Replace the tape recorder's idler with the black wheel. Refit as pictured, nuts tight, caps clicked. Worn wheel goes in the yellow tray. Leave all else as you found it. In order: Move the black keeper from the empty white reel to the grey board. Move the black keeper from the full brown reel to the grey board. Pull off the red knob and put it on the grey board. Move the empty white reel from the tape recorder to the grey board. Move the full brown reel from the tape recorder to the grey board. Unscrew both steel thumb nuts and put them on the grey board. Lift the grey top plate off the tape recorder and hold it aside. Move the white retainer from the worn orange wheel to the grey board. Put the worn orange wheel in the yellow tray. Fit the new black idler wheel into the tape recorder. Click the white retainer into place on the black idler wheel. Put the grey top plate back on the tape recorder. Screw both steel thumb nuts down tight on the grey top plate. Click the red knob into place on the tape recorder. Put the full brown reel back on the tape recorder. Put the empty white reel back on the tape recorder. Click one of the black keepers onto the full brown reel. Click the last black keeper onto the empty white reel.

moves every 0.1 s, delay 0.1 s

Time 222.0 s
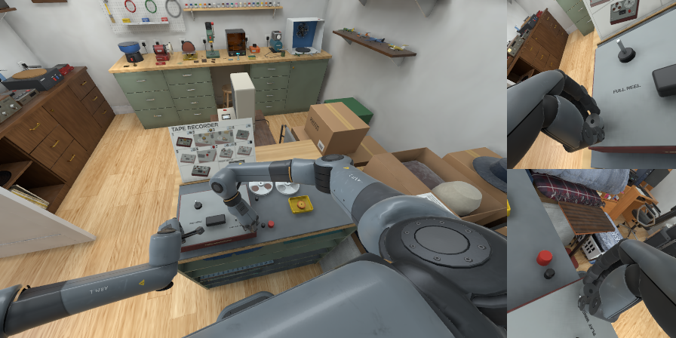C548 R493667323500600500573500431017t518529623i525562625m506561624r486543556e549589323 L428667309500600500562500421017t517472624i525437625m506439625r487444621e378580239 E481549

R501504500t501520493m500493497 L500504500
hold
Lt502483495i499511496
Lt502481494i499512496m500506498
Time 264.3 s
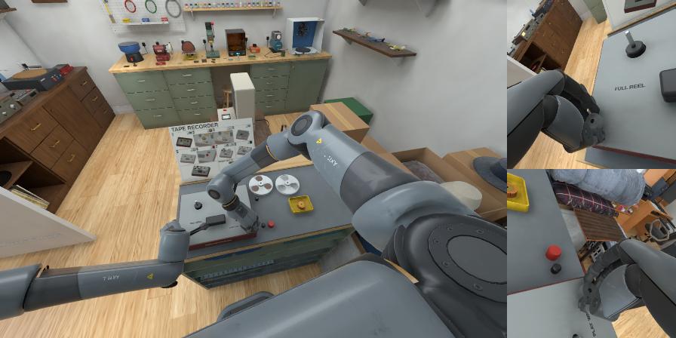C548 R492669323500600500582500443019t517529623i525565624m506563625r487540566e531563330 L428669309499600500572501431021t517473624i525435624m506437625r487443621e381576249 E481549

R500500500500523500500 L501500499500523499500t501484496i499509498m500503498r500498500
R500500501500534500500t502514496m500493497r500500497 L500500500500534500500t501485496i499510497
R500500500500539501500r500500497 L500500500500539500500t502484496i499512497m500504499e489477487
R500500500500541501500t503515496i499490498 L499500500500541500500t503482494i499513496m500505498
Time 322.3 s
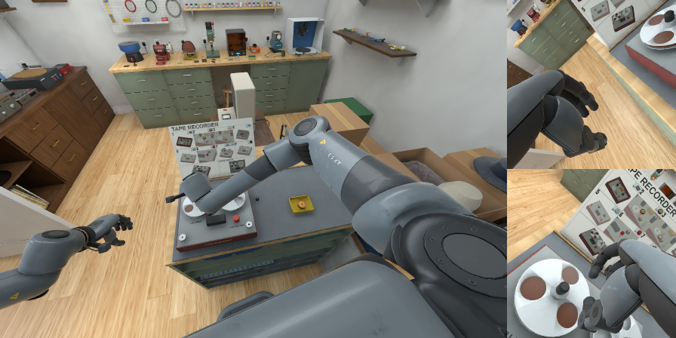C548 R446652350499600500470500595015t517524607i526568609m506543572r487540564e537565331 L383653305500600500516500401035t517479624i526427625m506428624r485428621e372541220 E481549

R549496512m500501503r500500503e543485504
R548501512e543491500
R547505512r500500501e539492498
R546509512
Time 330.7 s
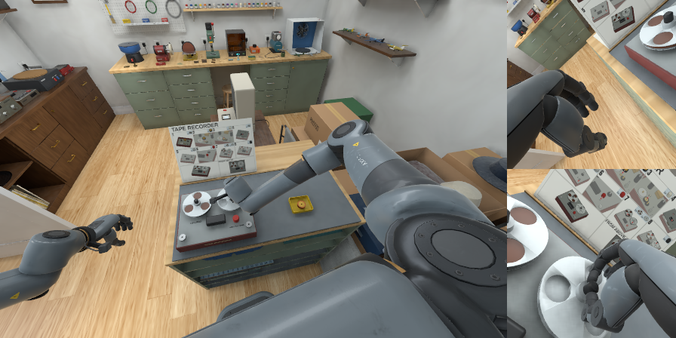C548 R471665355499600500469499595005t516531607i525559609m506545564r486543557e556569331 L383653305499600500516500401035t517479624i526427625m506428624r485428621e372541221 E481549

hold
hold
R501506500
R501503500
R501501500
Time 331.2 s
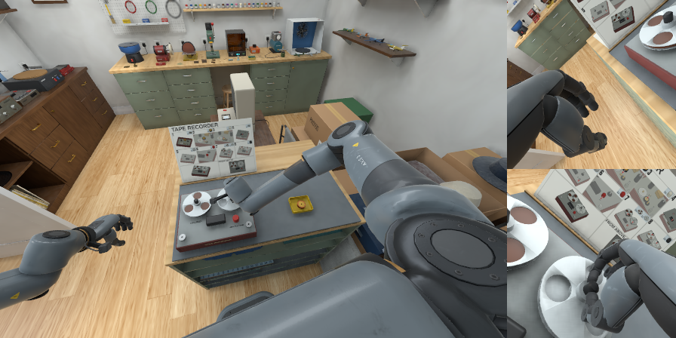C548 R471666355499600500469499595005t516531607i525559609m506545564r486543557e556569331 L383653305499600500516500401035t517479624i526427625m506428624r485428621e372541221 E481549

R501499500
hold
R500499500
hold
hold
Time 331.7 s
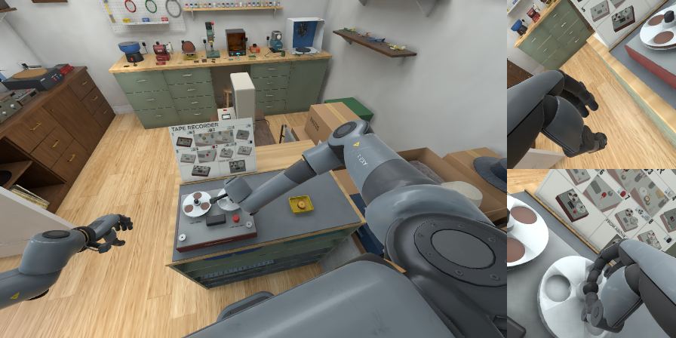C548 R471665354499600500469500595005t517531607i525559609m506545564r486543557e556569330 L383653305499600500516500401035t517479624i526427625m506428624r485428621e372541220 E481549

Rt504516493i499484491
R500498500t501506498i499494497
Rt500499500i500501500e499496501
R500497500t500498500
R500491500t500498500i500503500
R502484499t500498499
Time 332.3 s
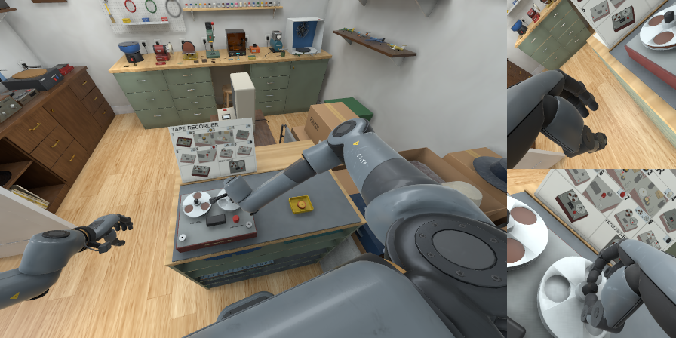C548 R471664354499600500469500595007t516529608i525560609m506545564r486543557e556567331 L383653305499600500516500401035t517479624i526427625m506428624r485428621e372541220 E481549

R508478497t501495500i501507500m500500502r500499501
R517474495t501490500i501512499m500499505r500499505e521479499
R531475492t501489500i501513499m500498507r500497507e532476495
R542479488i501509500m500499507r500498507e542478489
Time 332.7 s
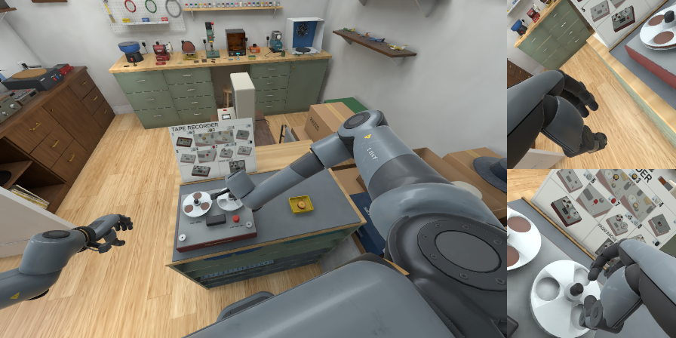C548 R477654353499600500469500595019t517522608i526569609m506544567r487542559e566559330 L383653305500600500516500401035t517479624i526427625m506428624r485428621e372541220 E481549

R548483486t500497500m500500506r500499505e545480484
R550487485r500500503e545482479
R549491485e545485475
R546494486m500500501r500500501e541485473
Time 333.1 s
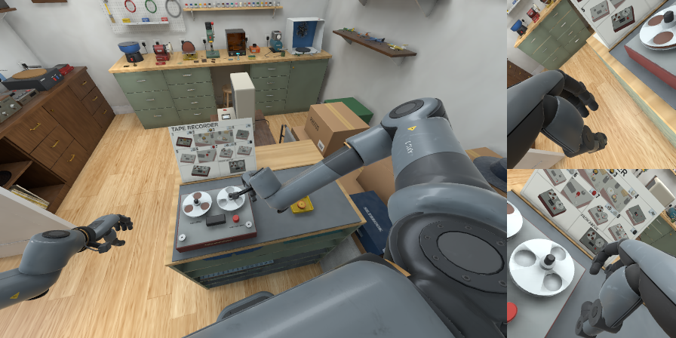C548 R497647347499600500469499595026t517517608i527575609m506544574r487540566e586551321 L383653305500600500516500401035t517479624i526427625m506428624r485428621e372541220 E481549

R537496490
R526497493
R513499496
hold
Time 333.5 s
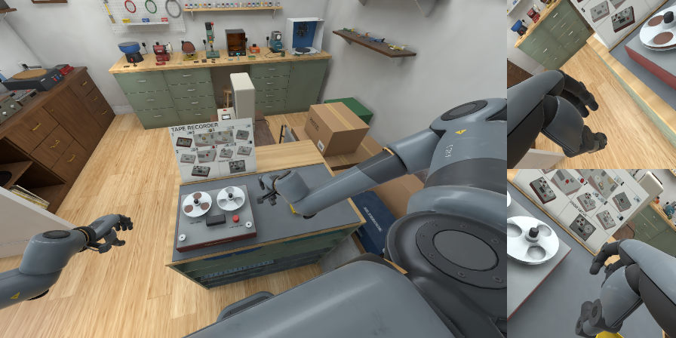C548 R512645344499600500469500595026t517517608i527575609m506544574r487540566e596547313 L383653305499600500516500401035t517479624i526427625m506428624r485428621e372541221 E481549

hold
hold
hold
hold
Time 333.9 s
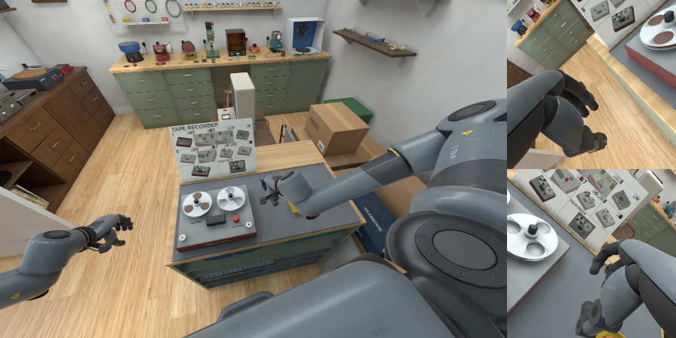C548 R512645343499600500469500595026t517517608i527575609m506544574r487540566e596547313 L383653305500600500516500401035t517479624i526427625m506428624r485428621e372541220 E481549

hold
hold
hold
hold
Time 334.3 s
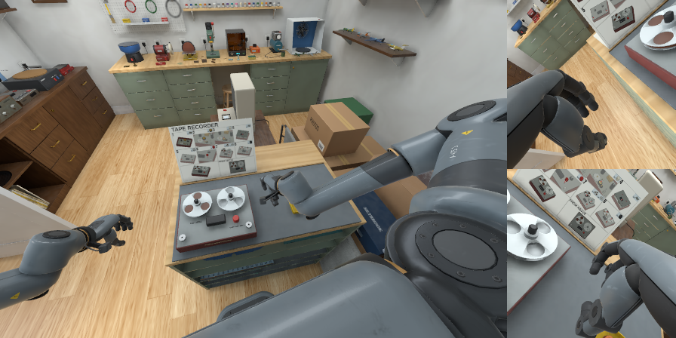C548 R512645343499600500469500595026t517517608i527575609m506544574r487540566e596547313 L383653305499600500516500401035t517479624i526427625m506428624r485428621e372541220 E481549

hold
hold
hold
hold
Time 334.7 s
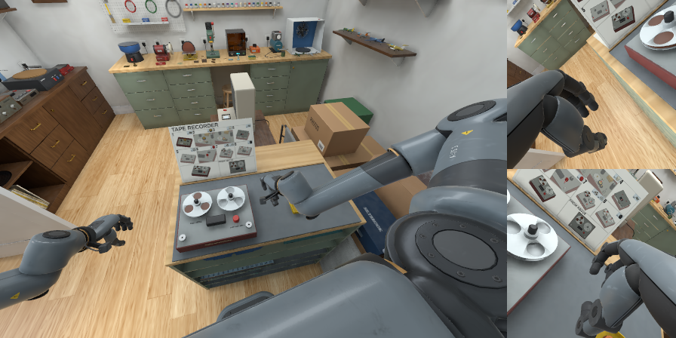C548 R512645343499600500469500595026t517517608i527575609m506544574r487540566e596547313 L383653305499600500516500401035t517479624i526427625m506428624r485428621e372541220 E481549

done
